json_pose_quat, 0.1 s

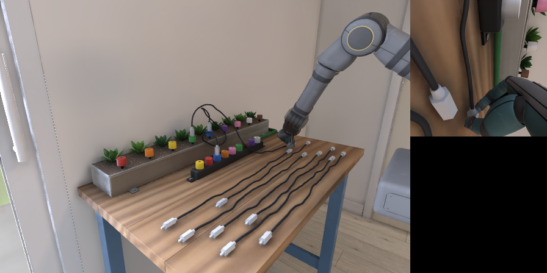R 521 -179 15, -19 -68 -71, 97 -25 -3, 0, tips 14 32 104, 13 52 105, 6 37 54. Base. Camera 128 773 354, 65 -70 -30, -73 -68 -1
{"arm": {"position": [0.521, -0.179, 0.015], "rotation": [0.224, 0.726, 0.572, -0.309], "gripper": 0.000, "thumb": [0.014, 0.032, 0.104], "index": [0.013, 0.052, 0.105], "middle": [0.006, 0.037, 0.054]}, "base": [0.000, 0.000, 0.000]}

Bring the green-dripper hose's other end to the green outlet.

{"arm": {"position": [0.522, -0.179, 0.062], "rotation": [0.198, 0.747, 0.564, -0.292], "thumb": [0.015, 0.050, 0.097], "index": [0.017, 0.030, 0.096], "middle": [0.006, 0.038, 0.052]}}
